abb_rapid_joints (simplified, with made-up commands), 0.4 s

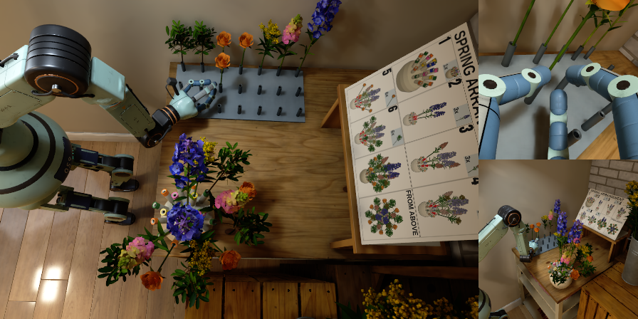R joints -5 39 124 -40 -78 94, 528 212 97, 71 70 -10, 70 -71 -1, 18, tips 0 -16 146, 15 8 147, -15 9 146. Torso joints 204. Base. Camera 589 -324 955, 4 32 -95, 100 1 4
MoveAbsJ [-5.2,39.4,123.6,-40.0,-78.4,94.0], v10, fine, tool0;
g_MoveTo 17.5;
Set_thumb [0.0,-16.4,146.4];
Set_index [14.5,8.3,146.7];
Set_middle [-14.7,8.8,146.3];
Set_torso [203.8];
Set_base [0.0,0.0,0.0];

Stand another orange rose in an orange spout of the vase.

MoveAbsJ [-5.7,39.5,122.4,-39.8,-77.5,95.0], v20, fine, tool0;
Set_thumb [0.0,-16.4,145.9];
Set_index [14.7,9.0,146.5];
Set_middle [-14.8,8.8,146.3];
Set_base [0.0,-0.1,0.0];
